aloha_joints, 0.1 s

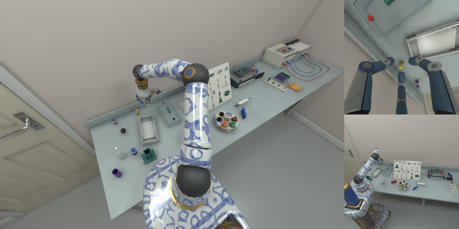R joints 41 56 59 85 -54 62 -86, 616 -55 959, 11 -1 -99, -41 91 -6, 37, tips 0 -27 147, 23 13 147, -23 13 147. Torso joints 579. Base. Camera 5 112 1597, 53 -32 -78, -52 -86 0
[0.708, 0.976, 1.022, 1.490, -0.941, 1.081, -1.501, 0.26, 0.000, -0.027, 0.147, 0.023, 0.013, 0.147, -0.023, 0.013, 0.147, 0.579, 0.000, 0.000, 0.000]

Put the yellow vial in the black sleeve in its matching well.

[0.561, 1.066, 1.018, 1.313, -0.981, 1.130, -1.528, 0.26, 0.000, -0.026, 0.147, 0.023, 0.013, 0.146, -0.022, 0.012, 0.147, 0.579, 0.000, 0.000, 0.000]
